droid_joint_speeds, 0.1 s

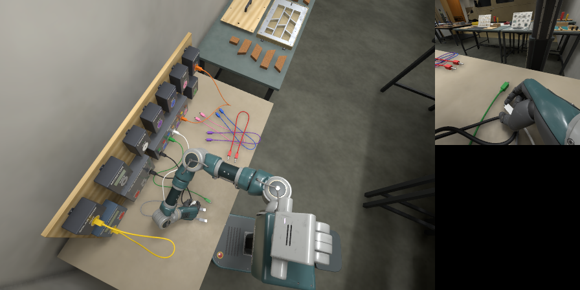R joints 77 20 -119 84 -72 99 84, 367 -146 17, -7 -62 -78, -99 12 -1, 9, tips 16 29 124, 15 64 126, 6 43 75, -10 40 66, -21 39 59. Torso joints 777. Base. Camera 318 34 1211, -2 -40 -91, -98 -16 9

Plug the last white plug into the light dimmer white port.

[0.00, 0.01, 0.00, 0.06, 0.00, -0.02, 0.05, 0.81, -0.001, -0.039, 0.000, 0.001, 0.041, -0.005, 0.000, 0.000, 0.000, 0.000, 0.000, 0.000, 0.000, 0.000, 0.000, 0.000, 0.000, 0.000, 0.00]
